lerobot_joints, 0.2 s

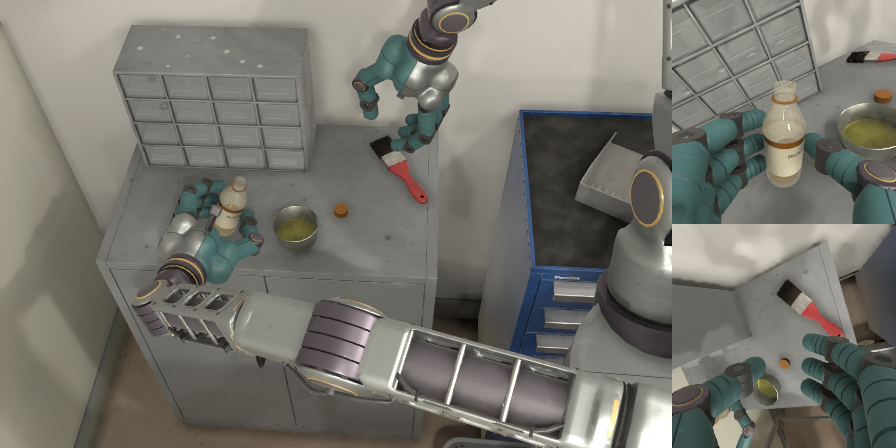R joints 73 9 37 129 -58 20 -150, 481 -580 227, 29 -17 -94, -89 31 -33, 50, tips 0 -41 232, 37 38 234, 0 38 234, -37 38 234. L joints -13 94 0 38 60 59 -52, 810 -425 93, -9 -93 -37, -91 23 -35, 50, tips 0 40 232, 37 -36 234, 0 -38 234, -37 -37 234. Torso joints 224. Camera 414 536 1317, 11 -61 -79, -99 -11 -5
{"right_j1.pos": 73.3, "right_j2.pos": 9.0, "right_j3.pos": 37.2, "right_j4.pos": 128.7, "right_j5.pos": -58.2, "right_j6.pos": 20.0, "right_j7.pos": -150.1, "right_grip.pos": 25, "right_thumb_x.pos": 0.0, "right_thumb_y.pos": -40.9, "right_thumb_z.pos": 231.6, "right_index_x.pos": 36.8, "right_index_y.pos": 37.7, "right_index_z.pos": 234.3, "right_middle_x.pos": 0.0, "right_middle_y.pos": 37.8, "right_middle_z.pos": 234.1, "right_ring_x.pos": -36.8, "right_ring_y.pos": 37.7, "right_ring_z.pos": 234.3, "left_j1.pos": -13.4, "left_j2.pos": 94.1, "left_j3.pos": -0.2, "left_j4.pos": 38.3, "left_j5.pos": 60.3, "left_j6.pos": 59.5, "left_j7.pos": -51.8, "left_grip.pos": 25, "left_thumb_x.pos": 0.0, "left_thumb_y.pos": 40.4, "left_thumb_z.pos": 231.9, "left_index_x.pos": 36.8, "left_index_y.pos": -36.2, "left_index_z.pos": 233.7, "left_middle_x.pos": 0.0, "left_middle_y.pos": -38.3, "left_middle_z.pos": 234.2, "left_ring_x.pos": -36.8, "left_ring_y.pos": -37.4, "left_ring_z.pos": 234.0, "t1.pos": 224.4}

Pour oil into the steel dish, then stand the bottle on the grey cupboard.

{"right_j1.pos": 73.3, "right_j2.pos": 9.0, "right_j3.pos": 37.2, "right_j4.pos": 128.7, "right_j5.pos": -58.3, "right_j6.pos": 20.0, "right_j7.pos": -150.1, "right_grip.pos": 25, "right_thumb_x.pos": 0.0, "right_thumb_y.pos": -40.9, "right_thumb_z.pos": 231.7, "right_index_x.pos": 36.9, "right_index_y.pos": 37.8, "right_index_z.pos": 234.2, "right_middle_x.pos": 0.0, "right_middle_y.pos": 37.8, "right_middle_z.pos": 234.0, "right_ring_x.pos": -36.9, "right_ring_y.pos": 37.8, "right_ring_z.pos": 234.2, "left_j1.pos": -11.6, "left_j2.pos": 94.4, "left_j3.pos": 2.0, "left_j4.pos": 40.1, "left_j5.pos": 63.2, "left_j6.pos": 58.7, "left_j7.pos": -48.4, "left_grip.pos": 18, "left_thumb_x.pos": 0.0, "left_thumb_y.pos": 24.8, "left_thumb_z.pos": 227.9, "left_index_x.pos": 36.9, "left_index_y.pos": -29.7, "left_index_z.pos": 232.2, "left_middle_x.pos": 0.0, "left_middle_y.pos": -30.2, "left_middle_z.pos": 232.2, "left_ring_x.pos": -36.9, "left_ring_y.pos": -31.0, "left_ring_z.pos": 232.6, "t1.pos": 224.3}
